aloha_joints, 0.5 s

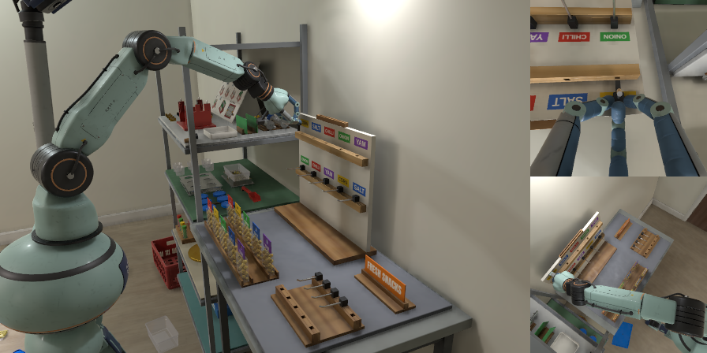R joints -19 33 74 -34 23 -15, 744 206 377, 76 6 -64, 30 85 43, 11, tips 0 -15 147, 14 9 147, 8 -5 130. Torso joints 312. Base. Camera 102 -1073 636, 35 88 -31, 92 -38 -4
[-0.338, 0.583, 1.286, -0.594, 0.394, -0.269, 0.08, 0.000, -0.015, 0.147, 0.014, 0.009, 0.147, 0.008, -0.005, 0.130, 0.312, 0.000, 0.000, 0.000]

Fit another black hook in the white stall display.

[-0.338, 0.619, 1.239, -0.620, 0.411, -0.228, 0.00, 0.000, -0.009, 0.144, 0.009, 0.001, 0.144, 0.008, -0.005, 0.130, 0.312, 0.000, 0.000, 0.000]
